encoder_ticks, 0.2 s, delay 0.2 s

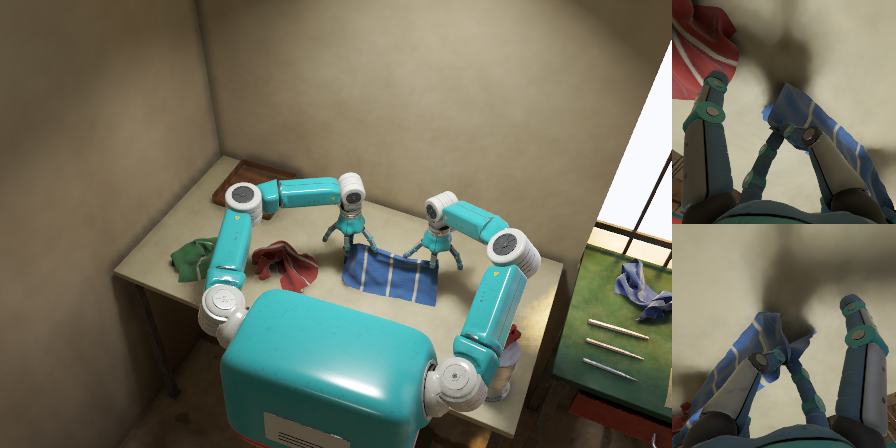R joints 113 36 -109 76 -59 70 47, 542 -119 119, 0 -1 -100, -100 -7 0, 0, tips 0 -3 124, 75 0 122, 0 10 124, -81 0 120. L joints 94 41 -78 82 -83 88 64, 523 127 118, -1 0 -100, 100 7 -1, 0, tips 0 3 123, 75 0 122, 0 -9 123, -76 0 122. Torso joints 333. Base. Camera -667 -269 1460, 66 24 -71, 35 -94 0
3333,2463,809,2911,1376,2839,2580,0,0,-3,124,75,0,122,0,10,124,-81,0,120,3118,2514,1166,2984,1106,3045,2782,0,0,3,123,75,0,122,0,-9,123,-76,0,122,333,0,0,2048

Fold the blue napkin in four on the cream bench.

3350,2446,833,2820,1402,2910,2528,0,0,22,105,76,0,122,0,-24,97,-85,0,117,3157,2499,1181,2906,1132,3090,2732,0,0,-20,106,75,0,122,0,23,98,-76,0,122,333,0,0,2048
